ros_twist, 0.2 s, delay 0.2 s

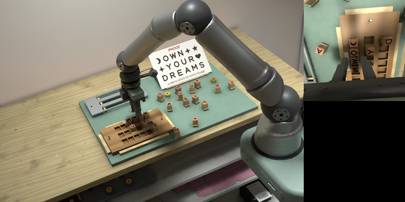R 379 -393 84, 0 0 -100, -3 100 0, 30. Base. Camera 726 836 1107, -25 -75 -61, -91 40 -12

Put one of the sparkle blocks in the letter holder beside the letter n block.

twist: {linear: {x: -0.247, y: -0.002, z: -0.008}, angular: {x: 0.04, y: 0.00, z: 0.27}}
gripper: {position: 0.030}
cmd_vel: {linear: {x: 0.000, y: 0.000}, angular: {z: 0.00}}
